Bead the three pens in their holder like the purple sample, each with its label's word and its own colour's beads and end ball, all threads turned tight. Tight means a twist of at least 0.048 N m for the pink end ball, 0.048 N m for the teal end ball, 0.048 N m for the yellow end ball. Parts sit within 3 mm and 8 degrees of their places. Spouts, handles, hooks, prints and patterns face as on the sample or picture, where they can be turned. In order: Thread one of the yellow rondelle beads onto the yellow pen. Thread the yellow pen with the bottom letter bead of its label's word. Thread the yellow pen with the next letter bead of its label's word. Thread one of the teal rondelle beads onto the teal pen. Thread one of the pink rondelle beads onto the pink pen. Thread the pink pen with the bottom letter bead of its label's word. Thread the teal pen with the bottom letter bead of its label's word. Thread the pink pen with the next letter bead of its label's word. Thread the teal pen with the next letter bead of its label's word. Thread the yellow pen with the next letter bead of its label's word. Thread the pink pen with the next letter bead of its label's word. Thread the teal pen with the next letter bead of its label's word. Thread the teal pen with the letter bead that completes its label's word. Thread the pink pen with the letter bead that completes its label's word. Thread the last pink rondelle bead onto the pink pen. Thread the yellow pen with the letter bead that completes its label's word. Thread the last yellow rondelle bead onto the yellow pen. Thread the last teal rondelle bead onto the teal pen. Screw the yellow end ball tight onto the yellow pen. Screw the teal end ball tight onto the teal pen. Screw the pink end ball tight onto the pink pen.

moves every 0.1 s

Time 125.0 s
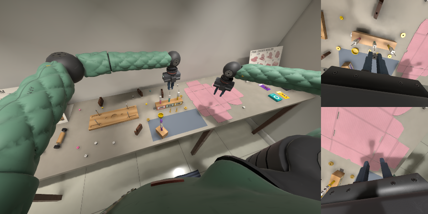C550 R610638396506599511584500446032e685555294 L520629403500600500595500530013e408556344 E483549

R552505498498510501500
R553505498498510501500
R551505498498510501500e503502486
R552506498498510502500e502503488
R552505498498510502500e502503490
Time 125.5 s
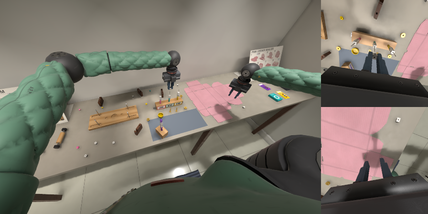C550 R640642395504600505573500431032e689555280 L519629403500600500595500530013e408555344 E483549

R552505498498510501500
R553508497498511501500
R549510498498511502500
R546518498499511502500
R540528498499512501500
